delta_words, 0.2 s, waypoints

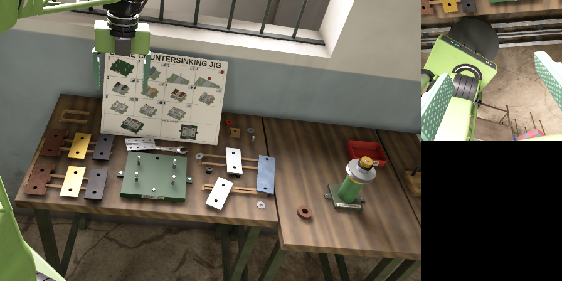R -121 556 748, 0 99 -10, 98 2 20, 94. Base. Camera 1003, 11 68 73, 99 -15 0

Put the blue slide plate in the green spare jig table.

R right 28 down 22 away 8 cw 1 close 29 B500500500
